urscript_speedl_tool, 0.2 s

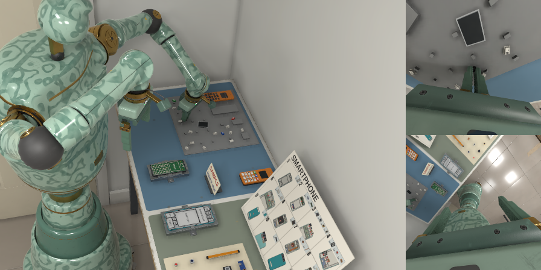R -105 955 998, -1 100 0, -31 0 -95, 110. L 31 1445 1609, -18 98 11, -54 0 -84, 6. Base. Camera 1465, 5 69 72, 100 -7 0

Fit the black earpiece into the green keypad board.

speedl(in_tool([0.000, 0.000, 0.000, 0.00, 0.00, 0.00]), a=5) # right
rq_move(0) # right
speedl(in_tool([0.000, 0.019, -0.046, -0.01, 0.01, 0.05]), a=5) # left
rq_move(240) # left
set_base([0.000, 0.000, 0.00])
